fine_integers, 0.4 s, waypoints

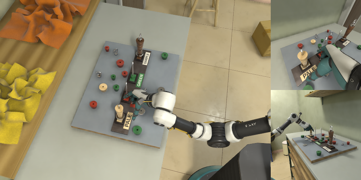R 626 -304 119, 48 22 -85, 42 -91 0, 71, tips 16 -12 123, 15 105 124, 6 44 74, -10 40 66, -21 39 60. Base. Camera 563 229 1162, 3 -51 -86, -100 -7 0
62593,-30436,11866,-28421,-6251,-8120,7120,1559,-1176,12308,1503,10523,12378,616,4366,7415,-1002,4031,6613,-2109,3868,5953,0,0,0

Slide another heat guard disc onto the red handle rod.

60168,-31606,9366,-28960,-5021,-8058,3721,1535,1127,11348,1557,7973,10996,614,4367,7427,-1004,4029,6618,-2158,3875,5893,9,35,-8
